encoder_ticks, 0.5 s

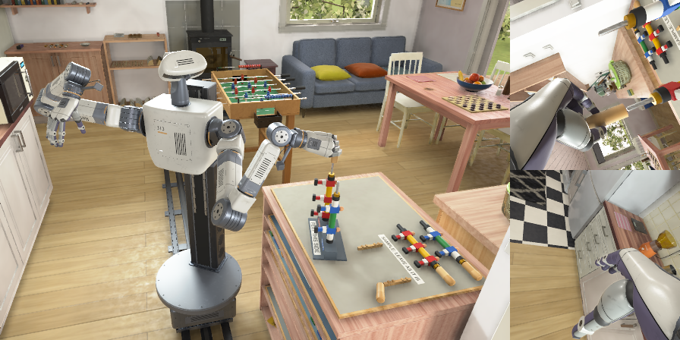R joints 116 73 -63 133 -81 104 -119, 360 -270 356, 0 0 -100, 100 0 0, 96, tips 15 -12 123, 21 106 124, 4 106 125, -13 107 122, -28 104 102. L joints 58 16 48 132 -76 -74 -89, 113 626 355, -86 38 -34, -40 -92 -2, 9, tips 15 -30 124, 15 -63 125, 7 -45 62, -10 -43 56, -22 -42 51. Torso joints 643. Base. Camera 1313 746 932, -82 -28 -49, -33 94 2
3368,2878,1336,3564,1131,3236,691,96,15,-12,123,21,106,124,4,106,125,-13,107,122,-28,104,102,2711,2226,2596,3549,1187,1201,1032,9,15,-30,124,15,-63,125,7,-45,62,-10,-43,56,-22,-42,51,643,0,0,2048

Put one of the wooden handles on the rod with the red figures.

3369,2878,1336,3564,1131,3237,691,96,15,-12,123,21,106,124,4,106,125,-13,107,122,-28,104,102,2690,2214,2614,3555,1192,1210,1049,0,18,-64,109,22,-30,109,7,-45,62,-10,-43,56,-21,-41,51,643,0,0,2048
